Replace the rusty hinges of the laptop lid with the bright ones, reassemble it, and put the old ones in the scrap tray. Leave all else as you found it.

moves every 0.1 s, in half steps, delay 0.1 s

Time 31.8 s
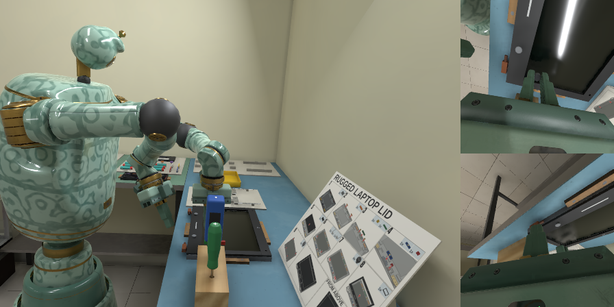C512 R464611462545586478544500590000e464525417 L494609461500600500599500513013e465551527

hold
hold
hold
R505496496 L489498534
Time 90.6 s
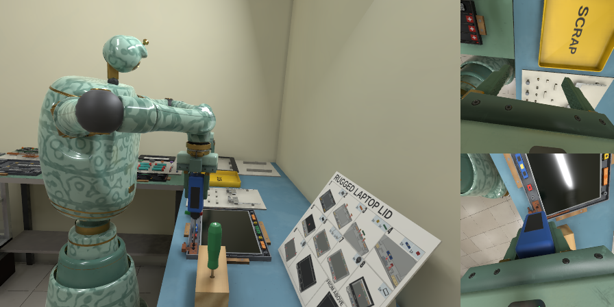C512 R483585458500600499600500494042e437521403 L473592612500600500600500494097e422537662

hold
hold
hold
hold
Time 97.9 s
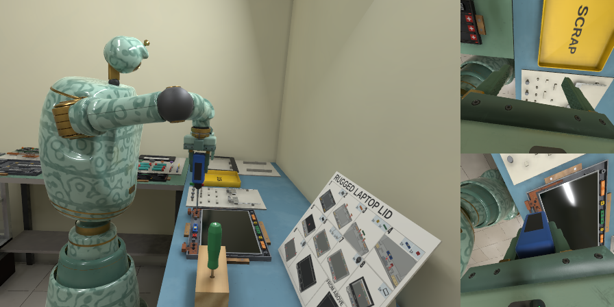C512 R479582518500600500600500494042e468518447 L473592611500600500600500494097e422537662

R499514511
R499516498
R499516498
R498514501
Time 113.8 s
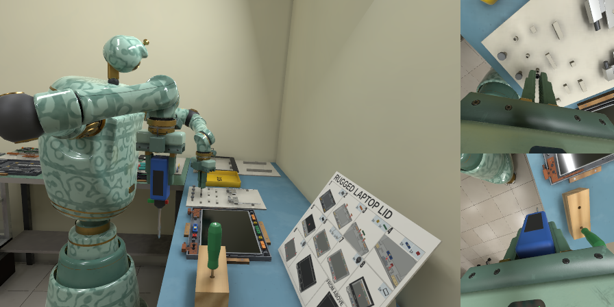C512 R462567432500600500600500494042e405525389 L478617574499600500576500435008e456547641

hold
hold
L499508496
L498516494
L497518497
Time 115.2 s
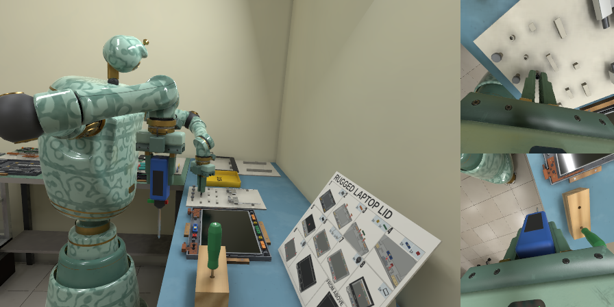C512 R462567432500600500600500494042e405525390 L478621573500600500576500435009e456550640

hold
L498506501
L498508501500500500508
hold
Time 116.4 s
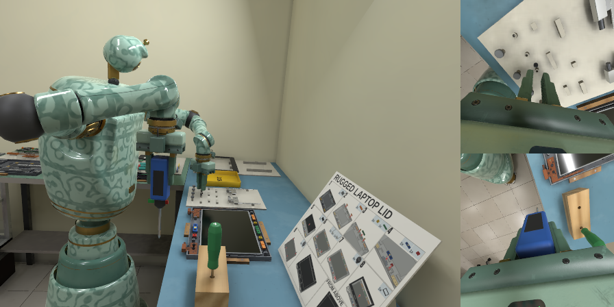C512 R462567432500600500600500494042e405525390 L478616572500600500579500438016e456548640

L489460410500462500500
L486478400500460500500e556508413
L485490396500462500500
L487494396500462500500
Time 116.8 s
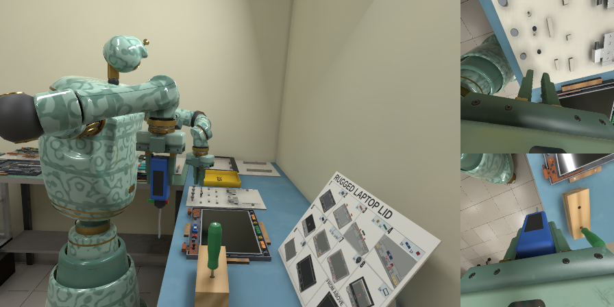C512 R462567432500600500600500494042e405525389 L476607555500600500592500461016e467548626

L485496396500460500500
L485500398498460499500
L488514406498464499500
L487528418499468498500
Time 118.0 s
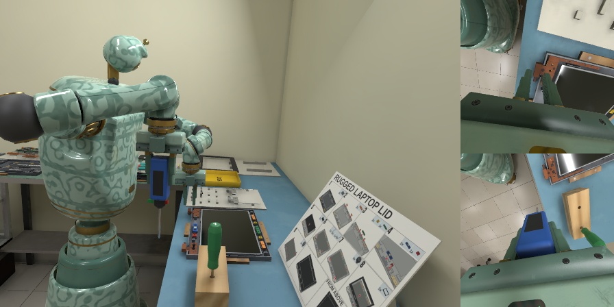C512 R462567431500600500600500494042e405525389 L471615521500600500600500507021e474560593

L500528500
L501532502
L501526502
L500514500
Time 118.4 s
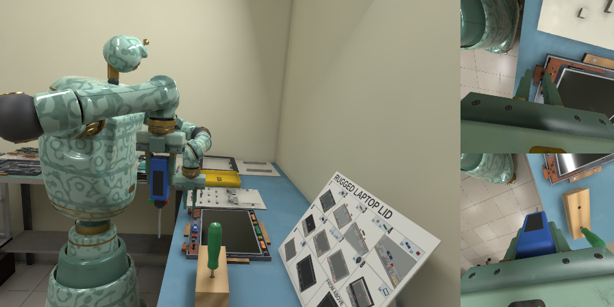C512 R462567432500600500600500494042e405525389 L472620521500600500600500507021e473563593

L500504500
hold
L498498501500500500479
L498498501
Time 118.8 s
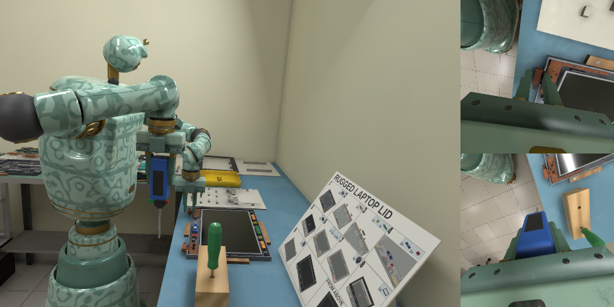C512 R462567432500600500600500494042e405525390 L472622521500600500600500507021e472564593

hold
hold
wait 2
L500482500
L499462502
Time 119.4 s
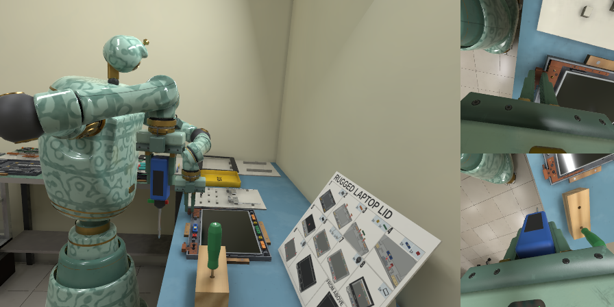C512 R462567432500600500600500494042e405525390 L472622521500600500600500507011e472564593

L500446508
L500442521
L503446553
L506458588
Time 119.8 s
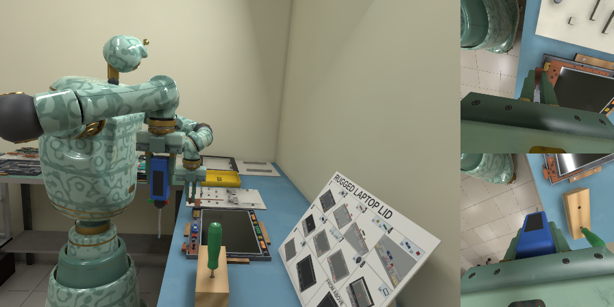C512 R462567431500600500600500494042e405525390 L472611524500600500600500507011e474558595

L508476606
L509488612
L508496614
L508498614
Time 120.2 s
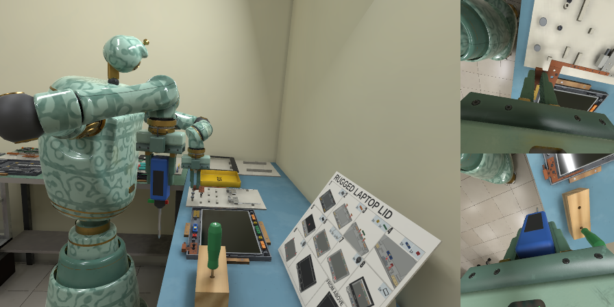C512 R462567432500600500600500494042e405525390 L474606546500600499600500507011e471554616

L508498614
L510496614500498500500
L508496614
L508498614
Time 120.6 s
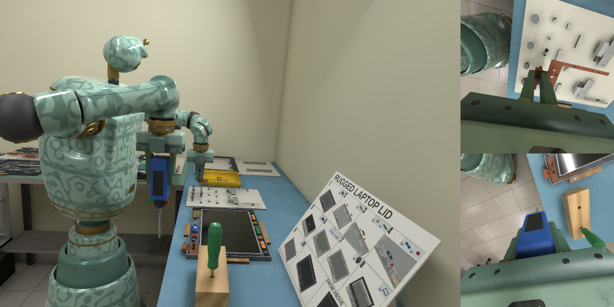C512 R462567432500600500600500494042e405525389 L476605570500600499600500508011e458550638

L507498612502500501500
L509496612
L509496612
L507496612
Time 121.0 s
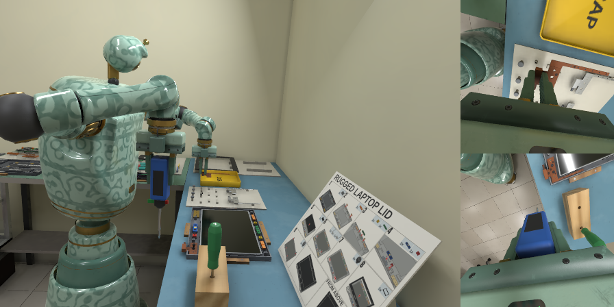C512 R462567432500600500600500494042e405525389 L478605594500600500600500508011e441545653

L507496612
L507496612
L509498612
L509502610500498500500
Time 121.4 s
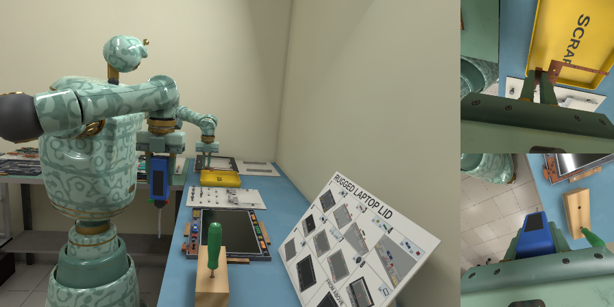C512 R462567432500600500600500494042e405525389 L479604615500600500600500508011e425540661

L506516602
L506530586
L503540553
L500544521
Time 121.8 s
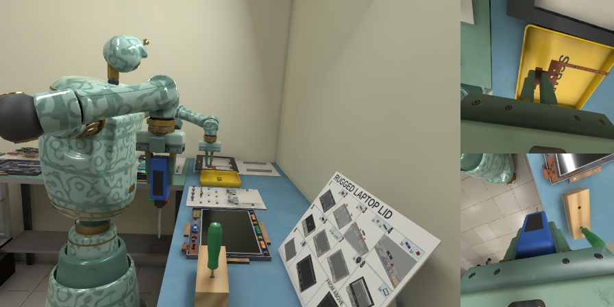C512 R462567432500600500600500494042e405525389 L481609638500600499600500509011e416537664

L499528502502500499500
hold
L499500498
hold
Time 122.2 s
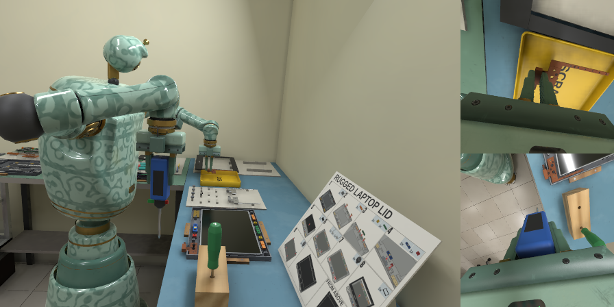C512 R462567432500600500600500494042e405525390 L481614639500600500600500509011e416538664

L500502500
L497514505
L495528512
L496532514
L497530511
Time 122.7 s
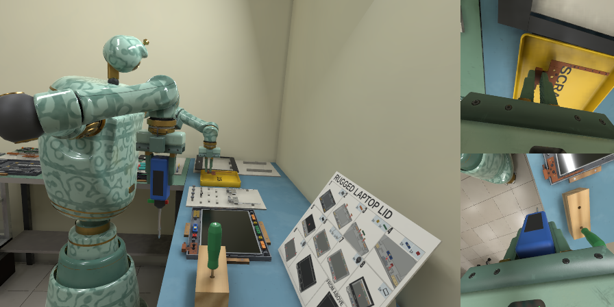C512 R462567432500600500600500494042e405525390 L481617641500600500600500509011e417539664

L498524507
L499520502500500500511
hold
hold
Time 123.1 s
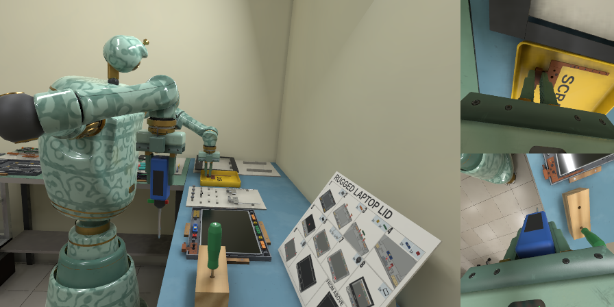C512 R462567432500600500600500494042e405525390 L481623642500600500600500509013e418540663

hold
L498500501
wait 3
L500472500
L501446498
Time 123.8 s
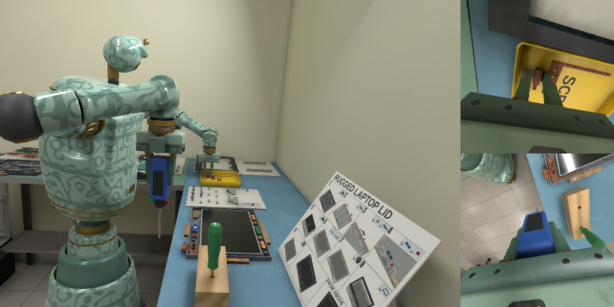C512 R462567432500600500600500494042e405525390 L481623642500600500600500509022e418540663

L509432481
L521434459
L535450432e545502489
L544470413500502500500
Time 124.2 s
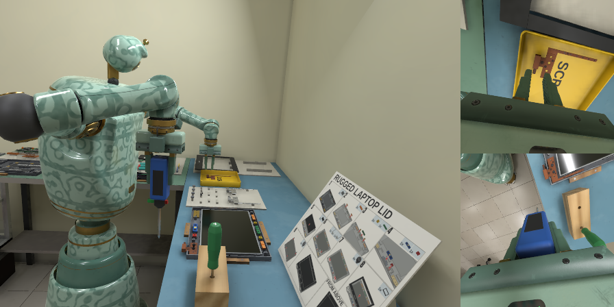C512 R462567432500600500600500494042e405525390 L483611638500600500600500509022e418539663

L549484403
L549492401
L547492401
L547492401
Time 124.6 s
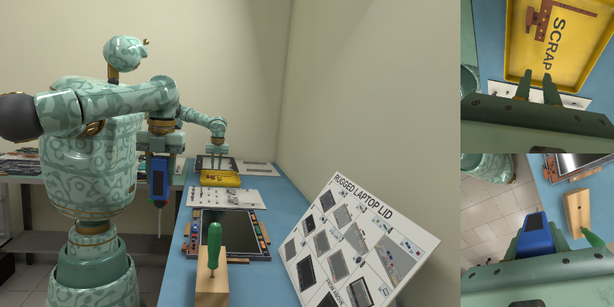C512 R462567432500600500600500494042e405525390 L493606618500600500600500508022e434541658

L549494401
L547498403499502498500
L541510411e568510441
L535526426
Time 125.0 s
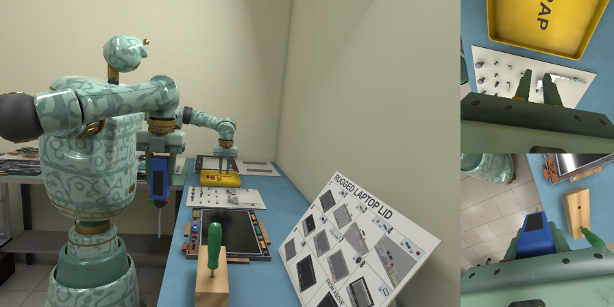C512 R462567432500600500600500494042e405525390 L503605597500600500600500508022e451545646

L523538456
L508542483
L500528500
hold
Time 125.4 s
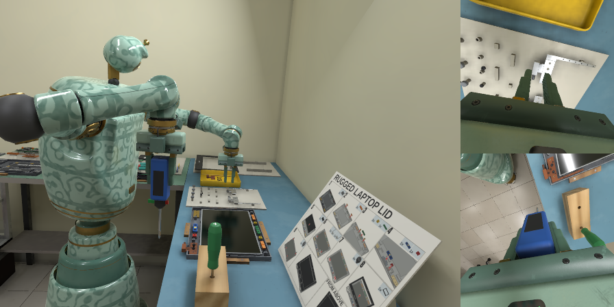C512 R462567431500600500600500494042e405525389 L508613586500600500600500507022e458549638

hold
hold
L496514499
L493528498
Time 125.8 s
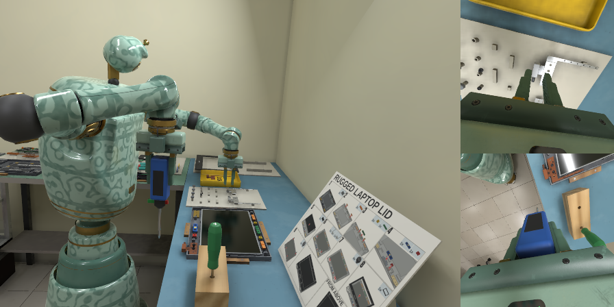C512 R462567432500600500600500494042e405525389 L508614587500600500600500507022e458549638

L494532500
L498526501
L498514501
L498504501500500500500
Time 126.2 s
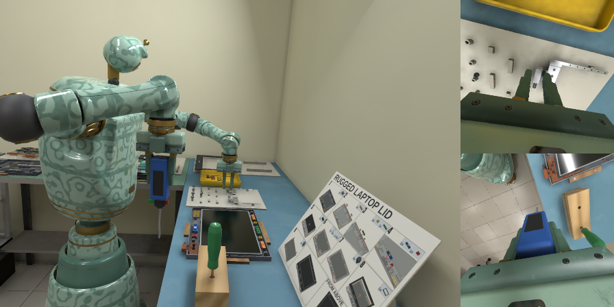C512 R462567432500600500600500494042e405525389 L507620586500600500600500507022e458553637

hold
L498498501500500500478
L500498500
hold
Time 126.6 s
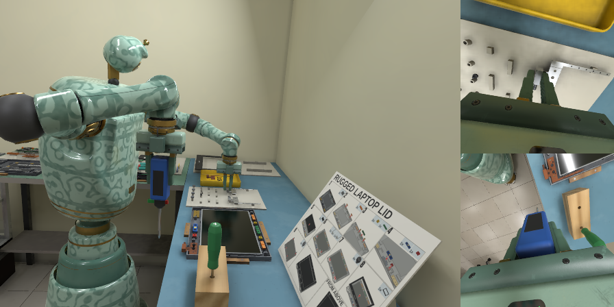C512 R462567432500600500600500494042e405525389 L507621586500600500600500507011e458553637

hold
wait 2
L498482501
L498466501
L497454497
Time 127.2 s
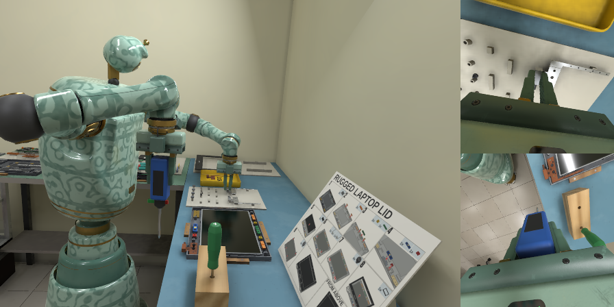C512 R462567432500600500600500494042e405525389 L507620586500600500600500507011e458552637

L492450488
L478450460
L464458431
L453474416
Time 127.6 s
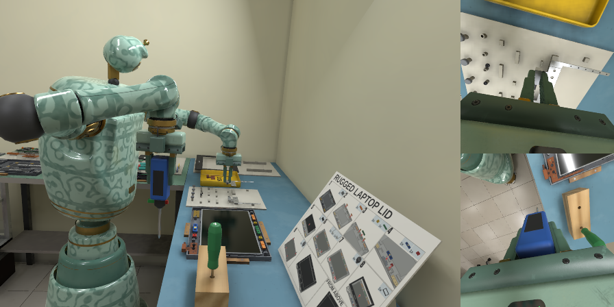C512 R462567432500600500600500494042e405525389 L505610583500600500600500507011e459548638

L449486410
L449494410
L449496410
L449496409
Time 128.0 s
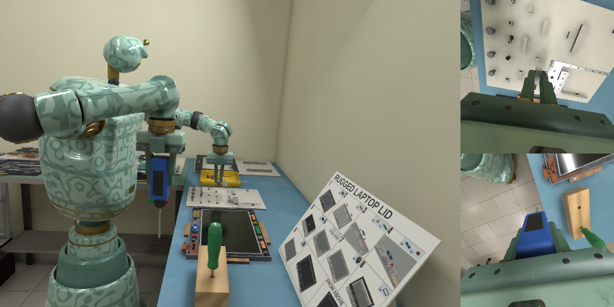C512 R462567432500600500600500494042e405525389 L495606564500600500600500507011e465549629

L449496409
L449496409
L449496409
L449498410
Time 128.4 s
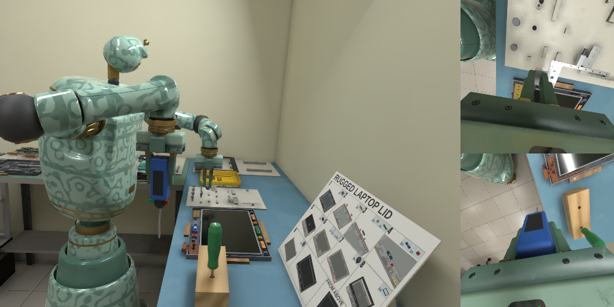C512 R462567432500600500600500494042e405525390 L484605544500600500600500507011e472552615

L450504412
L455518421
L465532435
L479540464
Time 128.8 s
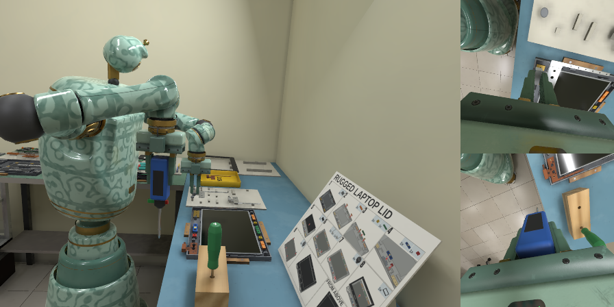C512 R462567432500600500600500494042e405525390 L474607526500600501600500507011e475555598

L492538488498500499500
L498524501
L499508502
hold
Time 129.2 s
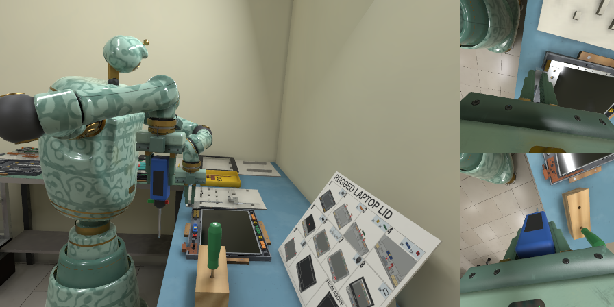C512 R462567432500600500600500494042e405525389 L472614521500600500600500507011e474561593

hold
L500512500
L500526500
L498530501502498499500
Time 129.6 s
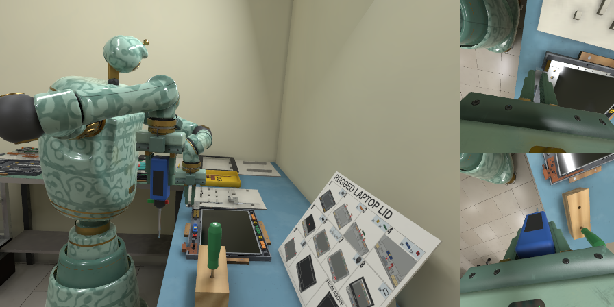C512 R462567432500600500600500494042e405525389 L471616521500600500600500507011e474561593

L498524501
L498518501
L500514500
L501508502
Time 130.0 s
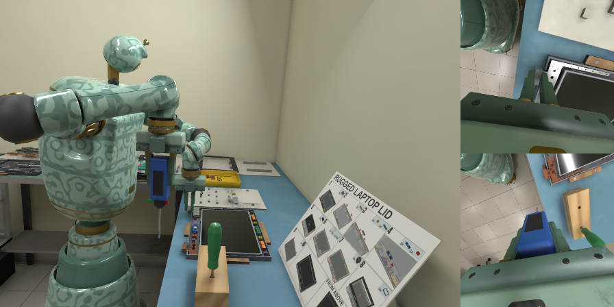C512 R462567432500600500600500494042e405525389 L471621521500600501600500508011e473564593

hold
L498500501
hold
L498500501500500500510
L498500501500500500509
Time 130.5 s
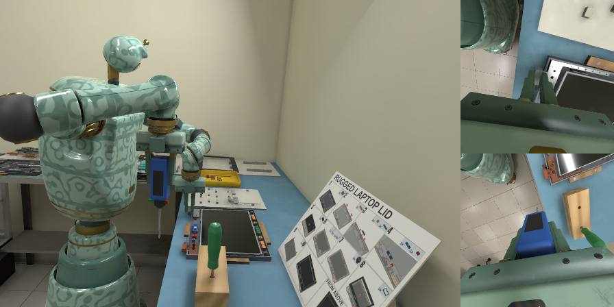C512 R462567432500600500600500494042e405525389 L471622521500600500600500508011e472565593

hold
hold
L500494500
L500474500
L500452500
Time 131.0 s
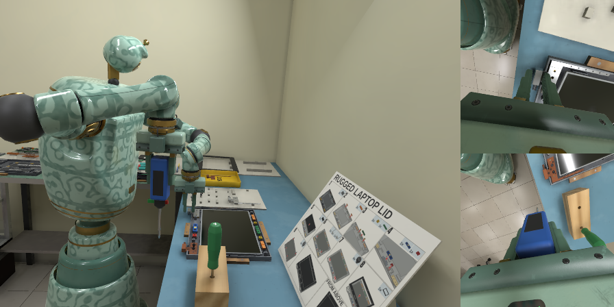C512 R462567432500600500600500494042e405525389 L471622521500600500600500508020e472565593

L499448502
L498456501
L500474500
hold
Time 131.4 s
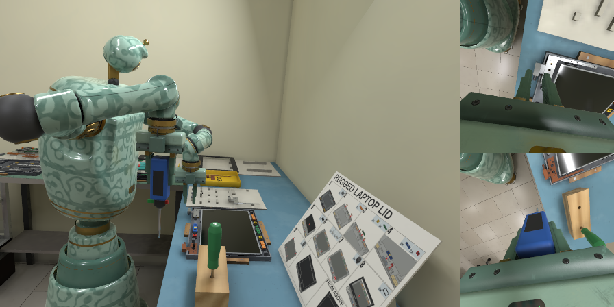C512 R462567432500600500600500494042e405525389 L471613521500600500600500508020e474560593

hold
hold
B500498500
B499491500
B498481500
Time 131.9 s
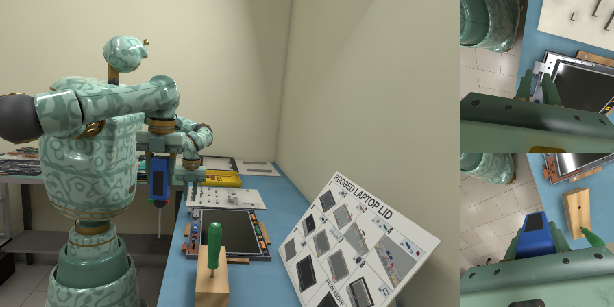C512 R462567431500600500600500494042e405525389 L472612521500600500600500508020e475559593

B498471501
B498463501
B497458501
B496454501
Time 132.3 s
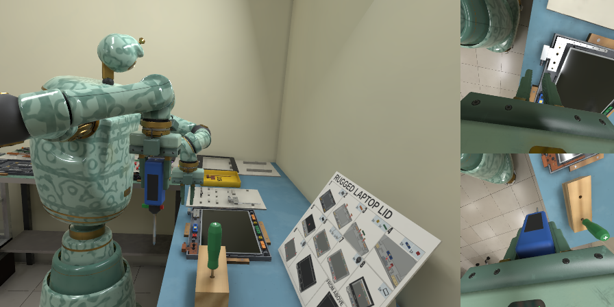C512 R461567420500600500600500495042e404525378 L470612510500600500600500508020e473559582

B496453501
B497454501
B497457501
B497463501
